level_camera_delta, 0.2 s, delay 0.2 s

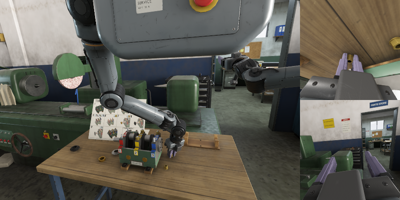R 413 37 855, 12 -19 97, 99 -10 -14, 80. L 93 554 782, -16 94 30, -89 0 -45, 17. Base. Camera 1370, -1 28 96, 100 5 0

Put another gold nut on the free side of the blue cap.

R500500500 L500486496500500501483 B500500500
